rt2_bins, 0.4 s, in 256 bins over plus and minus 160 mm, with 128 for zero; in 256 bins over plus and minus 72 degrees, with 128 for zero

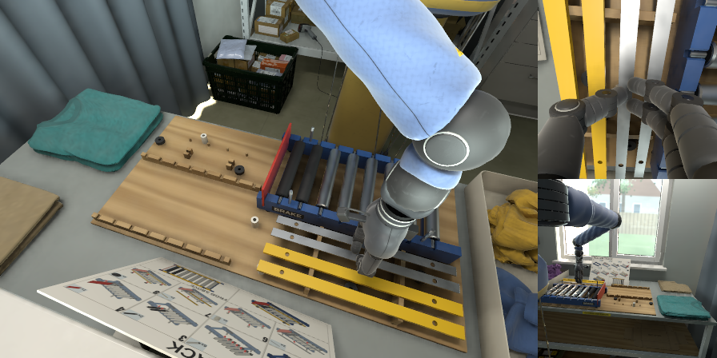R 846 -79 82, 0 0 -100, -100 8 0, 0, tips 0 -11 176, 15 9 178, -15 9 178. Base. Camera 1105 -225 653, -57 -14 -81, -24 97 0

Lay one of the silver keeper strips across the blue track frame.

0 98 127 182 128 128 128 254 128 128 128 128 128 128 128 128 128 128 128 128
